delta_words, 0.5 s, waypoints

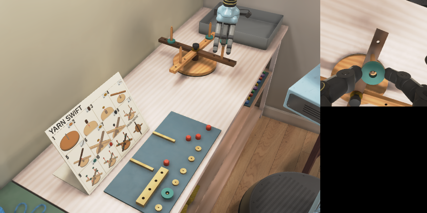R 304 809 1424, 0 100 -1, -27 -1 -96, 34, tips 0 -31 175, 30 95 176, 0 27 177, -30 96 176. Base. Camera 1006, 0 65 76, 100 1 0

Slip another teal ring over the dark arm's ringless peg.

R left 1 down 54 away 1 tipaway 0 close 15t500510497m500484495r500500500 B500500500
